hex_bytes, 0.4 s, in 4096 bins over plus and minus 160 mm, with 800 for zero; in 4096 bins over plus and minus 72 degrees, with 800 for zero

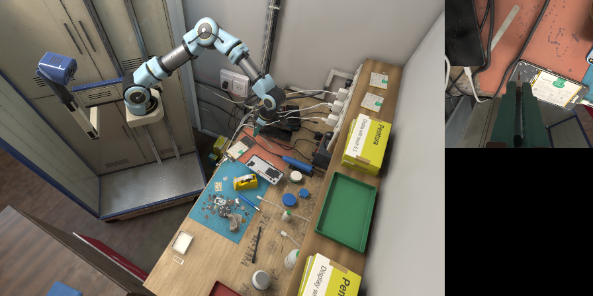R 132 885 706, -20 98 10, -48 -1 -88, 7. Camera 970, -2 82 58, 100 3 0

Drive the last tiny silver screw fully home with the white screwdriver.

62C71786571B7FE427FFF
